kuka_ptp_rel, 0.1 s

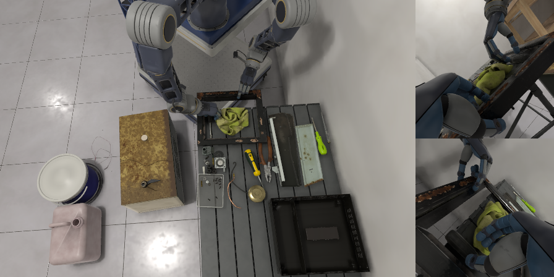R joints 69 66 3 119 -118 -37 6, 402 -357 523, -4 11 -99, 70 72 6, 23, tips 12 21 105, 18 57 105, 3 57 105, -10 58 102. L joints -32 85 6 127 -30 -92 -11, 423 -195 506, 7 -52 -85, -46 74 -49, 20, tips 13 -17 105, 12 -62 106, 5 -37 63, -9 -34 56. Torso joints 368. Camera 793 -726 1507, -30 26 -92, 74 67 -5

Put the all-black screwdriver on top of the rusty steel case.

R: PTP_REL {A1 0.69, A2 0.70, A3 0.72, A4 -0.41, A5 -0.55, A6 0.75, A7 0.20}
R: GRIP(23.4)
L: PTP_REL {A1 0.01, A2 -0.13, A3 0.01, A4 0.13, A5 0.01, A6 0.00, A7 0.00}
L: GRIP(2.0)
L: SET_thumb({thumb_x 1.0, thumb_y -12.7, thumb_z -3.4})
L: SET_index({index_x 1.4, index_y 10.5, index_z -3.9})
L: SET_middle({middle_x 0.0, middle_y 0.0, middle_z -2.1})
L: SET_ring({ring_x 0.0, ring_y 0.0, ring_z -2.1})
SET_torso({t1 -0.8})
